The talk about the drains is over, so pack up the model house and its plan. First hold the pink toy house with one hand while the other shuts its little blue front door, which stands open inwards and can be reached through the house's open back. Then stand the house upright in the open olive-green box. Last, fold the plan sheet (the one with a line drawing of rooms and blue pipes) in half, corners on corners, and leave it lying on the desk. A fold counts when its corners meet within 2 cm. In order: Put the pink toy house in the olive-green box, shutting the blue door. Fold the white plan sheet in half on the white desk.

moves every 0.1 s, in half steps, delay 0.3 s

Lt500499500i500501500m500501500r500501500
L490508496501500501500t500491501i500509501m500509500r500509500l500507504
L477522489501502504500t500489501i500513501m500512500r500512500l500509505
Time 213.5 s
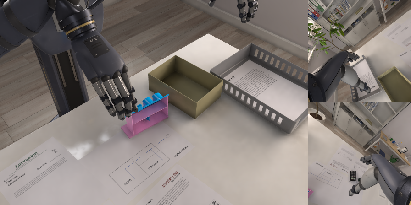C545 R477609363500600500566500425096t515488623i521606624m504606625r487607622l472604602e390597368 L550605441500600500434500575096t515512623i521394624m504394625r487393622l472396602e544599527

L460540477504506507500t500485501i500514501m500512500r500512500l501509504
L445556467504508510500t500487500i500512500m500512500r500512500l501510504
L434568462506508511500t500498500i500501500m500501500r500507500l500505502
L429572460507508513500t500489500i500505500m500504500r500507500l500507502
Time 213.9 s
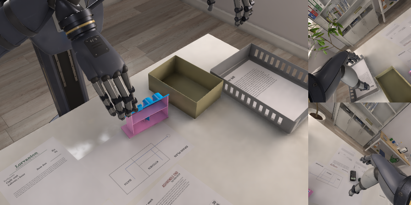C545 R477609363500600500566500425096t515488623i521606624m504606625r487607622l472604602e390597368 L547608439498600501435498576083t515503624i521405625m504404625r488403622l472403606e545600526

L428572462507508513500t500496500i500503500m500504500r500503500
L428572462506508514500t500496500i500504500m500505500r500503500l500503500
L429572460506508514500t500499500m500501500e496526456
L429572460507510513500t500487499i500506500m500503500e494522455
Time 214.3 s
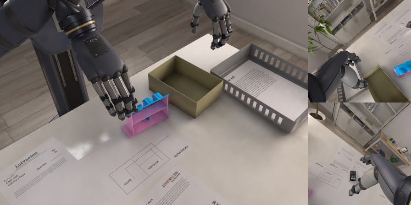C545 R477609363500600500566500425096t515488623i521606624m504606625r487607622l472604602e390597368 L532623431490599506440489579065t515492625i521413626m504410625r488413622l473412609e545605519

L429572460506510511500t500501500i500501500m500502500
L428572462504508513500i500499500
L431570462506508514500
L432568463507508513500
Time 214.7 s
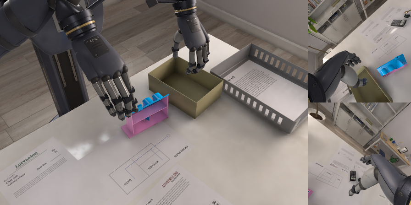C545 R477609363500600500566500425096t515488623i521606624m504606625r487607622l472604602e390597368 L516638423481597512447479582052t515484624i521418626m504414625r488415622l472413609e544610509

L444558469504506510500
L458542477501504507500
L476524487501502504500
hold
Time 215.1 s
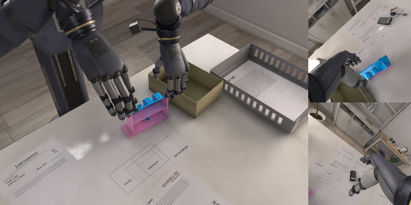C545 R477609362500600500566500425096t515488623i521606624m504606625r487607622l472604602e390597368 L500654414472594518455470584060t515491624i521416626m504415625r488415622l472413609e540620496

hold
hold
L500500500
L499504501t500495500i500504500m500505500r500505500l500505500
L493516504
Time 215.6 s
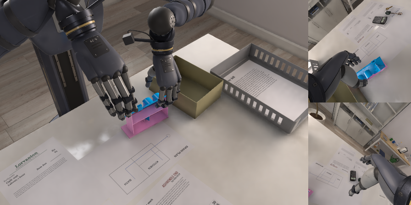C545 R477609363500600500566500425096t515488623i521606624m504606625r487607622l472604602e390598368 L497658412470594519456469584060t515491624i521416626m504415625r488415622l472413609e539622494

L489530508t500491500i500509500m500509500r500509500l500505500
L484540510t500496500i500505500m500505500r500505500l500505500
L486540511t500496500i500505500m500505500r500505500l500506500
L486536511t500497500i500504500m500503500r500503500l500504500
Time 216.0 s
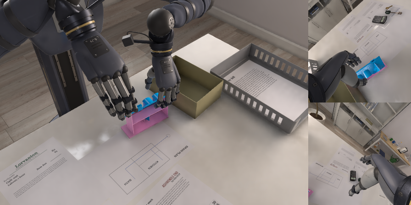C545 R477609363500600500566500425096t515488623i521606624m504606625r487607622l472604602e390598368 L496660413470594519456469585052t515487625i521419626m504420625r488419622l472418609e539623494

L487532510t500497499i500503499m500501499
L489532508t501487498i500508499m500504499
L490526507t500497500i500502500m500501500
L494514506t500491499i500505500m500503500
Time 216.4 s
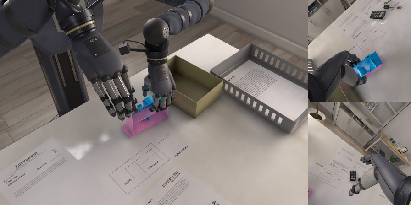C545 R477609363500600500566500425096t515488623i521606624m504606625r487607622l472604602e390598368 L493669415470594519456469585039t515481624i521426625m504426625r488426622l472424609e539628496

Lt499506501i500496501m500499501
Li500497500
L500502500t499499501i500505500m500504500r500505500l500505500
Lt500496500i500506500m500505500
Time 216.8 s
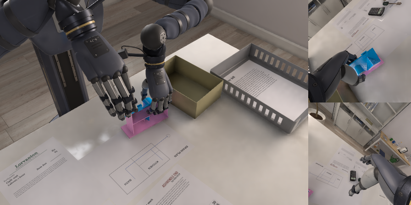C545 R477609363500600500566500425096t515488623i521606624m504606625r487607622l472604602e390598368 L491672416471594519456469585029t516473624i521431625m504428625r488426622l472424609e538630496

Lt500495500m500505500r500505500l500505500
Lt500495500i500506500m500505500r500505500l500505500
Li500506500m500505500r500505500l500505500
Lt500496500i500506500m500505500r500505500l500505500
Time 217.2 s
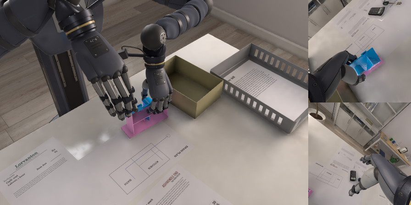C545 R477609363500600500566500425096t515488623i521606624m504606625r487607622l472604602e390598368 L491673416470594519456469585025t515474624i521434626m504432625r488431622l472429609e538630496

Lt500496500i500506500m500505500r500505500l500505500
Lt500495500m500505500r500505500l500505500
Lt500498500m500505500r500505500l500505500
Lt501493498i500504498m500501499r500507500l500508500
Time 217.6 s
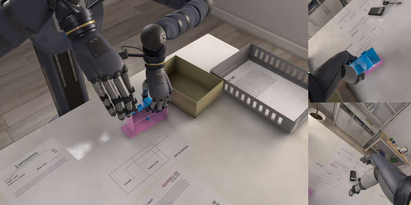C545 R477609363500600500566500425096t515488623i521606624m504606625r487607622l472604602e390598368 L491673416470594519456469584015t515469625i521441626m504438625r488437622l472435609e538630496

Lt502482494i499510496m500502498
Lt503473489i499514494m500504497
Lt503474489i499516494
Li499517493m500505498r500505498l501502500
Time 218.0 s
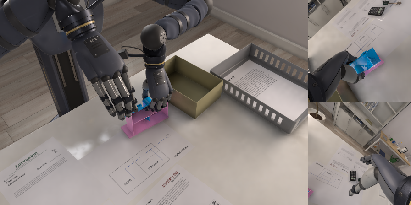C545 R477609363500600500566500425096t515488623i521606624m504606625r487607622l472604602e390598368 L491673416470594519456469584010t515468624i521442626m504442625r488444622l472442609e538630496

hold
hold
Ll501502499
Rt501500500i500501500
